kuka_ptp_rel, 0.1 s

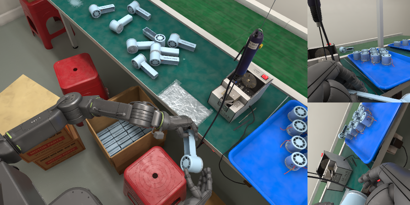R joints -52 95 49 126 -150 20 1, 540 -254 124, 57 82 8, 74 -46 -49, 77, tips 13 -5 104, 17 86 105, 3 83 105, -11 84 102, -24 84 88. L joints 82 5 -64 77 51 -56 69, 610 -168 124, 6 -64 -77, -96 17 -22, 0, tips 9 -47 95, 20 -49 106, 5 -50 107, -9 -36 47, -18 -35 43. Torso joints 444. Camera 299 -307 870, 36 38 -85, 73 -68 0

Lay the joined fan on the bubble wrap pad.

R: PTP_REL {A1 0.64, A2 -1.18, A3 -0.47, A4 0.16, A5 2.19, A6 -0.27, A7 -2.86}
R: GRIP(75.8)
L: PTP_REL {A1 -1.28, A2 2.04, A3 -0.08, A4 2.61, A5 -5.41, A6 0.07, A7 4.01}
